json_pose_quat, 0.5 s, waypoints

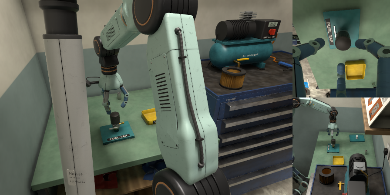R 363 276 152, -1 0 -100, 99 -15 -1, 65, tips 0 -44 146, 34 19 147, -34 19 147. Base. Camera -293 58 557, 87 10 -48, 11 -99 -1
{"arm": {"position": [0.363, 0.276, 0.152], "rotation": [0.001, -0.757, -0.653, 0.004], "gripper": 0.065, "thumb": [0.000, -0.044, 0.146], "index": [0.034, 0.019, 0.147], "middle": [-0.034, 0.019, 0.147]}, "base": [0.000, 0.000, 0.000]}

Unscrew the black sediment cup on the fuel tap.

{"arm": {"position": [0.366, 0.276, 0.140], "rotation": [-0.003, -0.857, -0.515, 0.004], "gripper": 0.060, "thumb": [0.000, -0.038, 0.146], "index": [0.033, 0.019, 0.147], "middle": [-0.033, 0.019, 0.147]}}
